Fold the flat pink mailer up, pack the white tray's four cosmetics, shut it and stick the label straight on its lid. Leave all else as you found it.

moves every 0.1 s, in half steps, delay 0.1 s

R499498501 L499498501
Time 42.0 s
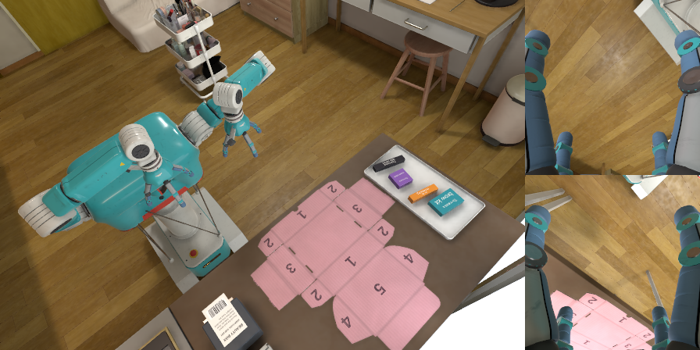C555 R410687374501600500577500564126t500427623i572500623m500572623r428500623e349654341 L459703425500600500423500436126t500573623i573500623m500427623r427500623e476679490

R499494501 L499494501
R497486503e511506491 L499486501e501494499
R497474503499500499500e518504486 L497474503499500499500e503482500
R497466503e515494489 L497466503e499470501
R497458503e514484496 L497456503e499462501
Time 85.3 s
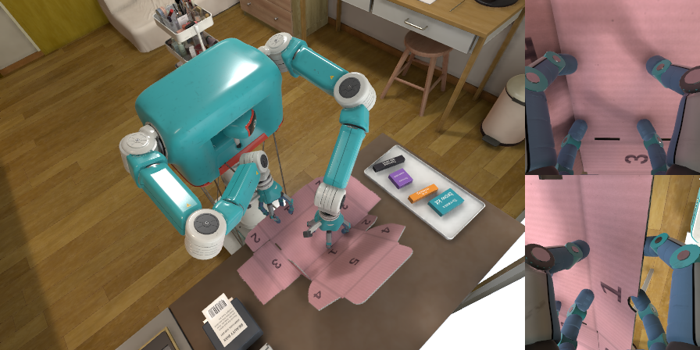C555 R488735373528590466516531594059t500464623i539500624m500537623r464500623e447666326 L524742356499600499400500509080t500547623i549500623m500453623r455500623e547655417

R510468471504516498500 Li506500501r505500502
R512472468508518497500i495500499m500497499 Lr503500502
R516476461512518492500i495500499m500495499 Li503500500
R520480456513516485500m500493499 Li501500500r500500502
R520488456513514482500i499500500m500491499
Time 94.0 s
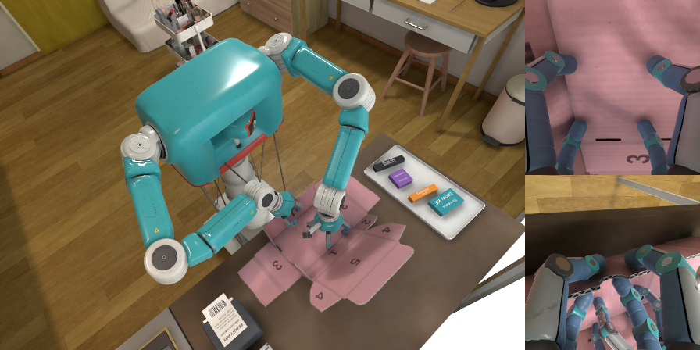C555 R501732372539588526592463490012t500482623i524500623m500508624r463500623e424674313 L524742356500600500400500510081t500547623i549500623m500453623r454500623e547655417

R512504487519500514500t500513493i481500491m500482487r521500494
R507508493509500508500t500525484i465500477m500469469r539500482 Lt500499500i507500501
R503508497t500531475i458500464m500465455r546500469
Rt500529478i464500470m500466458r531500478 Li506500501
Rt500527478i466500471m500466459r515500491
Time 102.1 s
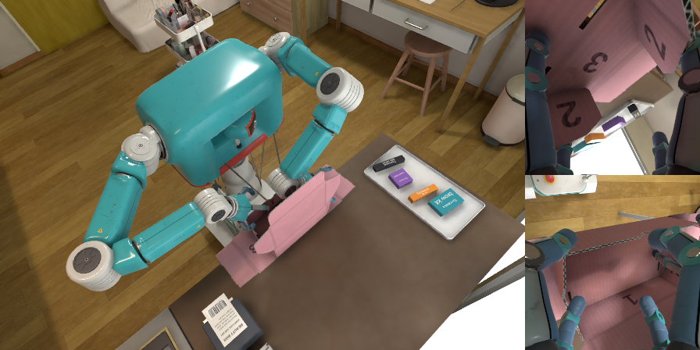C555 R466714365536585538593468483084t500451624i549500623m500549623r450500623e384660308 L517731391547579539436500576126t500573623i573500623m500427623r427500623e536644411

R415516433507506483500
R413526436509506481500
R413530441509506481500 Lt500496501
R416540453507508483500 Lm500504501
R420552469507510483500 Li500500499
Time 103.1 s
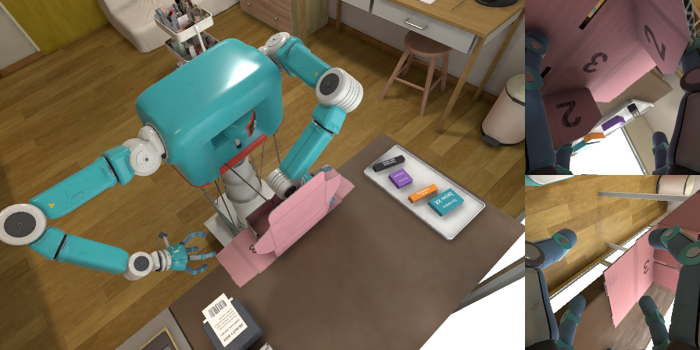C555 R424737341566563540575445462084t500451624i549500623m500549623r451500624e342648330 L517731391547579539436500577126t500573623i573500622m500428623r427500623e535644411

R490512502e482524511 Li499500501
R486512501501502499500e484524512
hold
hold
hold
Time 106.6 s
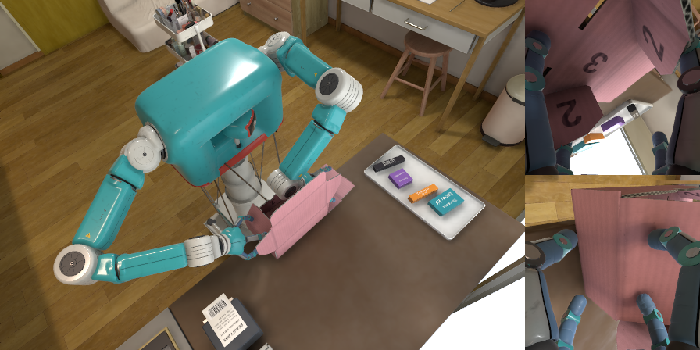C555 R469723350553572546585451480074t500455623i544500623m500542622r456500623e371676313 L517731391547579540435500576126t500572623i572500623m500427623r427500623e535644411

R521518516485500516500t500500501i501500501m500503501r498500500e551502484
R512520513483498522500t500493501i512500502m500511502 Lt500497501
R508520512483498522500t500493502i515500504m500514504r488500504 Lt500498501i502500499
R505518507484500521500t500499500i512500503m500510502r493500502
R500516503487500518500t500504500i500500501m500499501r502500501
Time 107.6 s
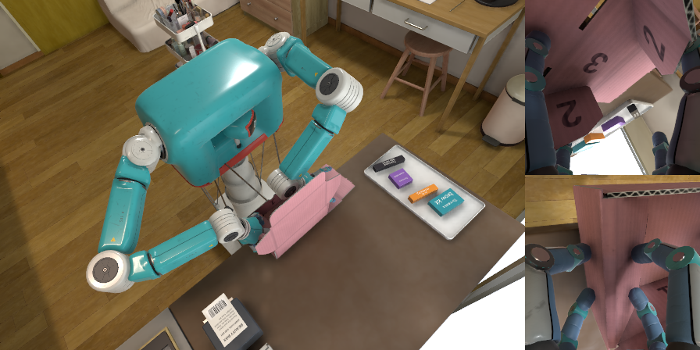C555 R473730353532591526595471488051t500467622i531500622m500531622r468500622e391676309 L517731391547579539435500576126t500573623i572500623m500427623r427500623e535644411

R493514499496500507500r502500500
R491514498498500506500i499500500r502500500
R491512498498498506500t500506500i492500499m500492499r507500499 Li503500500
R490512496t500507499i491500498m500491498r508500498 Lt500497502
R493508496499500501500t500508499i490500498m500489498r509500498 Li503500499
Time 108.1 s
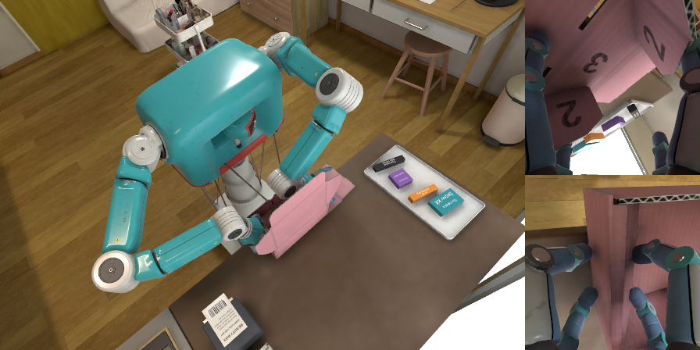C555 R472733353526594523596476490046t500470622i528500621m500529621r472500621e393676309 L517731391547579539435500576126t500573623i572500624m500427623r427500623e535644411

Rt500508498i489500497m500488497r510500497 Lt500497502
Rt500507498i487500496m500488496r511500497
Rt500507498i487500496m500487496r512500497 Lm500502502
Rt500507498i487500496m500487496r512500496 Li503500498
Rt500506498i488500496m500488496r513500495 Lt500495502
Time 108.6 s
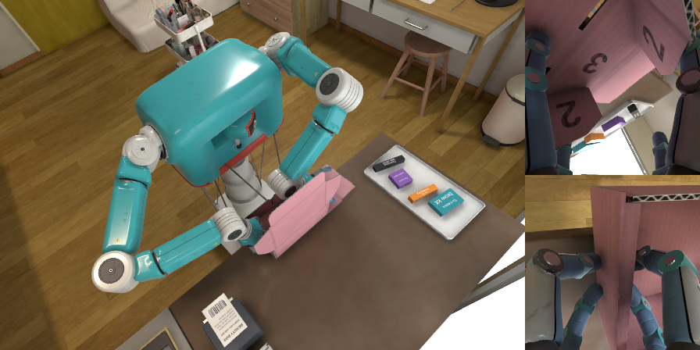C555 R472734352526594522596476489028t500479620i521500620m500521620r479500620e393677309 L517731391546579539436500576126t500574623i572500624m500426623r427500623e535644411

R500498500500500500500t500505499i489500496r514500494 L500498500500500500500m500506502
Rt500505498i489500495m500490495r515500493
Rt500505498i488500494m500489495 Lt500495501i500500501m500507502
Rt500506497i487500493m500488494r516500492 Lt500496501i498500501
Rt500506497i486500493m499487494r517500492
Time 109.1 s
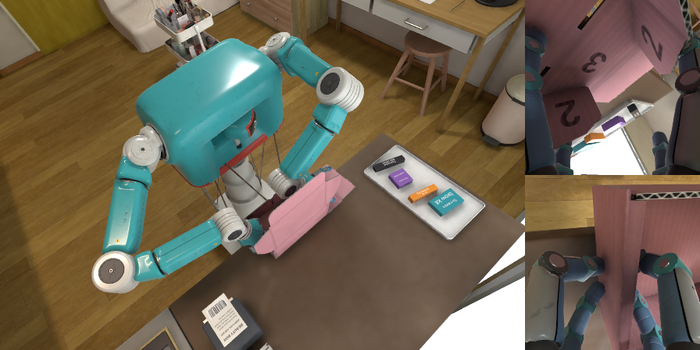C555 R472734352526594522597476489020t500483619i517500619m500516619r481500620e393677309 L517731391546579539436500577126t500571624i575500622m500428623r427500623e535644411

Rt500506497i486500493m499487493r517500491
Rt500504498i489500495m499490495r515500493 Lt500498501
Rt500499500i495500498m499496498r509500496
Rt500496502i501500500m499502501r504500498 Lt500499501
Rt500493503i506499502m499507503r500499500 L499504499
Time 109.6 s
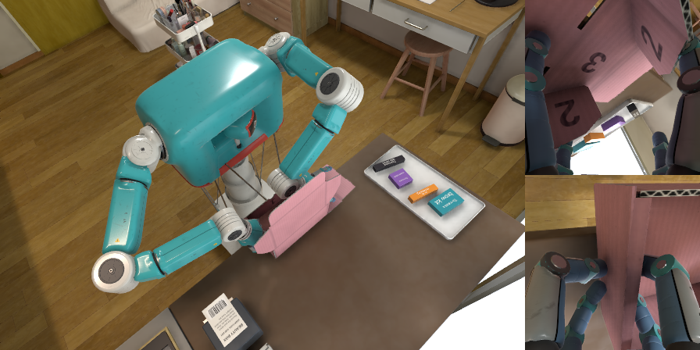C555 R472734352526594522597476489016t500485618i514500619m500514618r483500620e393676309 L517731391547579540436500577126t500571624i573500623m500428623r427500623e535644411

R497500503501498499500t500493503i506500502r497500501 L499508499t500499500m500503501
Rt500503499i493500497m500493497r509500496 L497510497
R496502499499500501500t500517491i476500485m500476485r524500485 Lm500503501
R496502499497500503500t500518489i474500483m500474483r526500483
Rt500517491i474500483m500475483r528500482 Lt500498501
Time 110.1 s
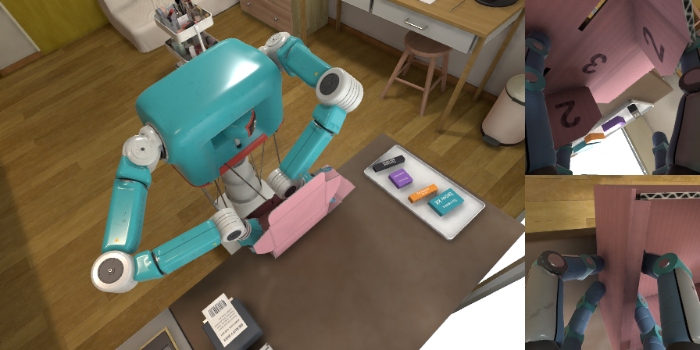C555 R471735352525594521597476489014t500487618i514500618m500513618r483500619e392677309 L517731391546579539436500577126t500573623i572500623m500428623r427500623e535644411

Rt500514492r529500481 Li501500500m500503501
R500498500500500500500t500515492i474500482m500475483r530500480 L500498500500500500500
Rt500515491i473500480m500474481r531500478
Rt500516490i472500479m500473480r531500477
Rt500517489i471500477m500472478r532500475 Lm500502502
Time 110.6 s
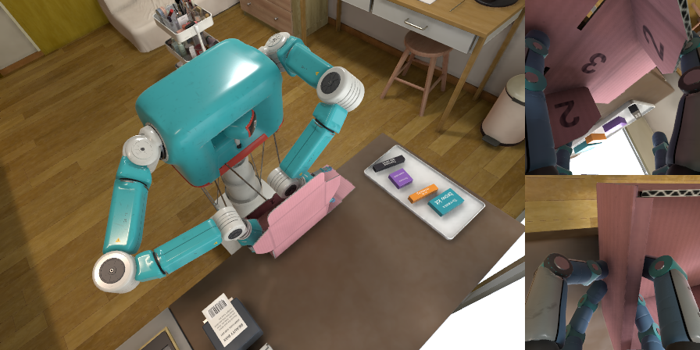C555 R471734352524595520597478490012t500487618i513500619m500513619r484500620e393676309 L517731391546580538436500577126t500573623i573500623m500428623r427500623e536644411

hold
Rt500518488i470500475m500471476r534500473
R499500501t500518487i469500474m500470475r534500472 L499504499
R499500501501498499500t500519487i469500473m500470474r535500471 L499508499
R497498503500498500500t500520486i468500472m500469473r536500469 L499510499
R499498501497500503500t500520485i468500471m500468471r536500468 Lm500505502
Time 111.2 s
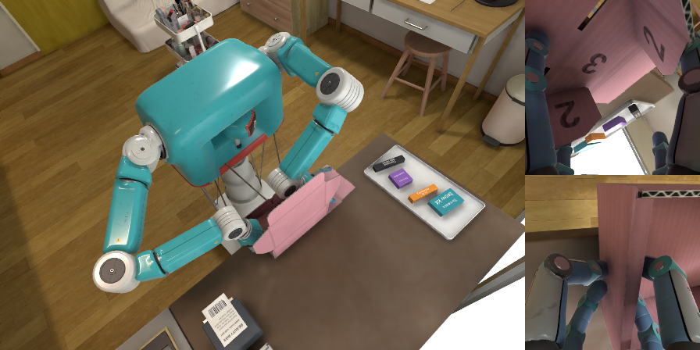C555 R471734352524595520597478490012t500488618i513500619m500512619r484500620e393676309 L517731391546580539436500577126t500573623i573500623m500425623r427500623e536644411

R499496501497500503500 Lm500506502
R499496501497498503500
R499494501497498503500 Lt500497501m500506502
R500494500497500503500
R500494500497500503500i468501471r536501467 Lm500506501
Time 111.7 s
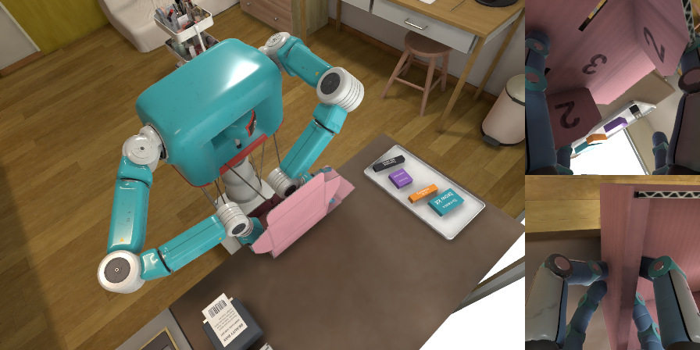C555 R470734352518597515598483491010t500488618i512500619m500512619r484500620e397676309 L517731391546580538436500577126t500573623i573500623m500427623r427500623e536644411

R500494500497498503500
R499494501497498503500
R499494501497498503500
Lm500502501
R500494500499500501500 L501508501
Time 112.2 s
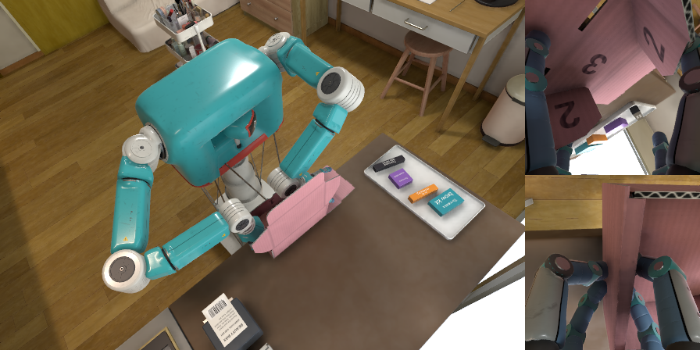C555 R470734352515598512599486492010t500488618i512500618m500512618r485500620e400675308 L517731391545581538436500577126t500572623i573500623m500429623r427500623e536644411

Rt500519486i468501472m499469473r536501467
Lm500502502
Lm500502502
Lm500502502
Li498500499r502500500
R499496501 L500508500501500499500t500493503i490500503m500512504r510500503
R499498501i468501472m499469473r536501466 L501508499497500503500t500482505i474500506m500528506r526500506
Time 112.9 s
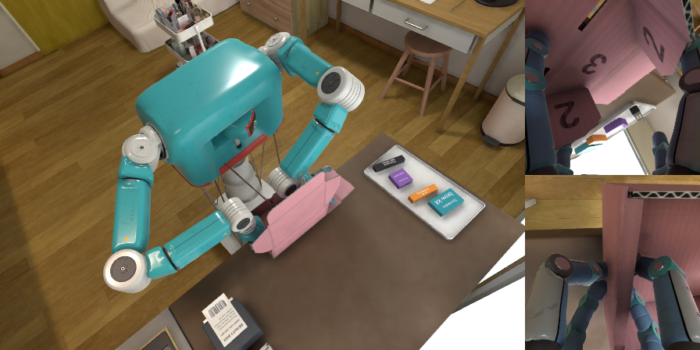C555 R470734352514598511599487491010t500488618i512500618m500512618r485500620e401675308 L517731391545581538436500577126t500572623i572500623m500426623r429500623e536644411

R497498503501500501500 L498506496491500510500t500467505i454500504m500549504r546500503
R496500504500500503500 L498508496487502518500t500454501i438500492m500565494r562500491
R496502504499500501500 L503512497483502522500t500460498i449500488m500557489r550500487
R496500504499500501500 L503510497479500524500t500471492i466500480m500539479r533500480
R496500504i468501472m499470473r536501465 L499506499479500524500t500492495i492500490m500512489r507500491
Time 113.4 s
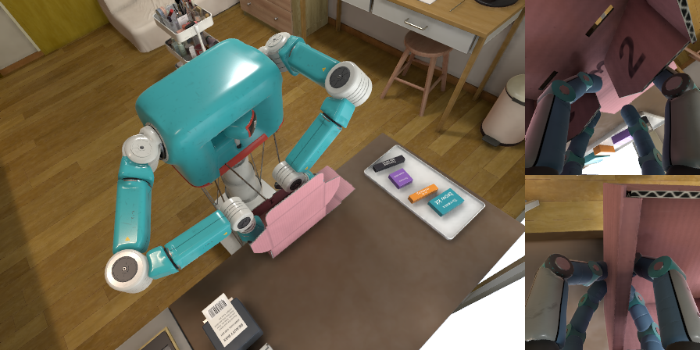C555 R470734352512599510599489490010t500488618i512500618m500511618r485500620e402675309 L517733390533590528437499578027t500529626i509500620m500488621r492500620e545643418

R499498504500500500500 L499506501479500524500t500505500i511500502m500492501r488500503
R499498504i468501472m499470473r536501465 L499506501483500522500t500503501i518500507m500485506r482500508
Ri468501472m499470473r536501465 L499504499486500519500t500503501i520500508m500482507r480500509
Ri468501472m499470473r536501465 L497502500485500516500t500507500i521500505m500475505r480500505
R499498501i468501472m499470474r536501465 L497500500487500515500t500510500m500477503r485500502e521498524
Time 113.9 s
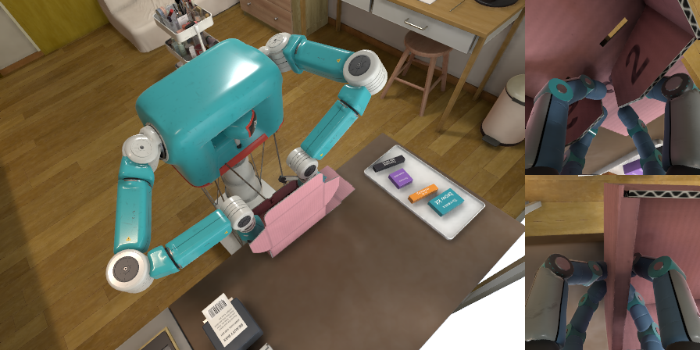C555 R469735353511599510599490490010t500488618i512500618m500511618r485500620e402675309 L516735390516598513437500578033t500527624i520500621m500481621r480500621e554644426

Ri468501472m499470473r536501464 L496500499491500513500t500509499m500480500
Ri468501472m499470473r536501464 L493500496492500512500t500507499m500487500
Ri469501472m498470473r536501464 L491498495492500509500t500510499i508500500m500486499r492500500
Ri469501472m498470473r536501464 L490498494493500507500t500518499i516500500m500481497r485500500
Rt500520485r535500469 L487498491493500507500t500520499i515500500m500481497r485500500
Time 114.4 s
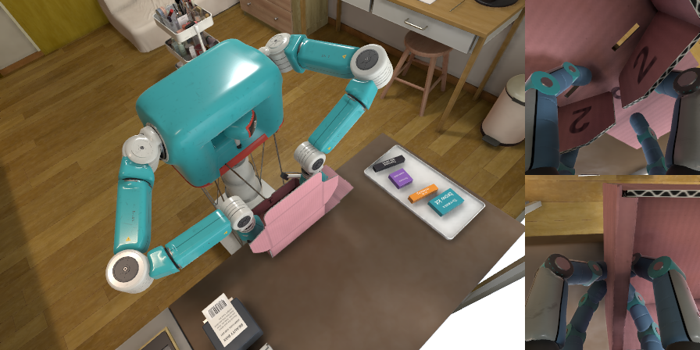C555 R469735353511599510599490490010t500488618i512500618m500511618r485500620e402675309 L515735388503600503437500578074t500541623i536500624m500453623r464500623e559645431

L484498488495500506500t500516499m500485497
L479498484496500504500t500510498
L473498479t500507499i505500500r496500500
L470498476t500507499i507500499m500493499r493500499
L466500475t500505500m500495500r494500500
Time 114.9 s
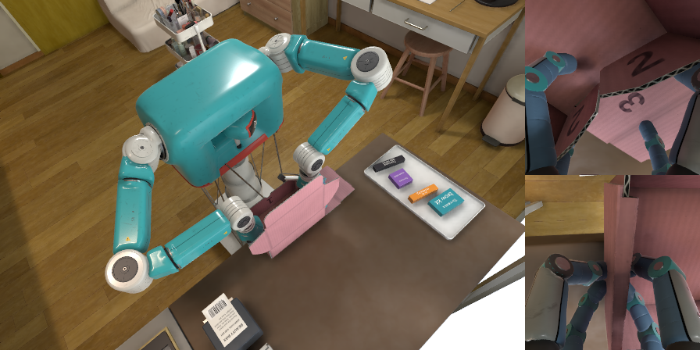C555 R469735352511599509599490489010t500488618i512500618m500511618r485500620e401675308 L511736385499600500436500577109t500560621i550500624m500438621r450500624e558646429

L464500474i504500500m500497501
L472498478t500501501i502500500m500499501r498500500
L481496486t500499501m500502501
L488494492t500497502m500500501
L494478495t500490502i492500501m500509502r508500501
